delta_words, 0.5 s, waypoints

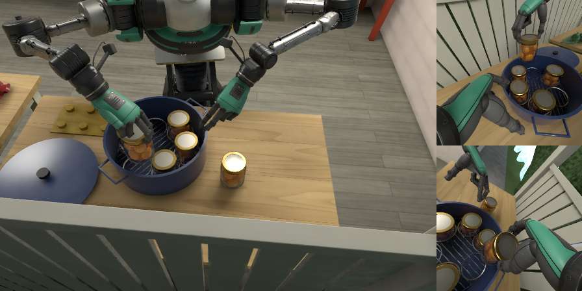R -206 610 488, -1 100 -1, 91 0 -42, 66, tips 16 6 124, 24 88 125, 6 87 125, -10 43 56, -22 42 51. L -6 672 618, -47 87 17, 33 -1 94, 96, tips 15 12 123, 24 -105 125, 7 -105 126, -10 -40 66, -21 -39 60. Base. Camera 854, 2 81 59, 100 -2 0

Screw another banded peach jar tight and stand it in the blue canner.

R right 40 up 5 away 123 ccw 52 close 16t503546489i498476498m500478496r500500501l500500500 L left 82 up 5 near 1 tipaway 6 ccw 11 tipleft 24 close 1t500500500i500500500m500500500r500500500l500500500 B500500500
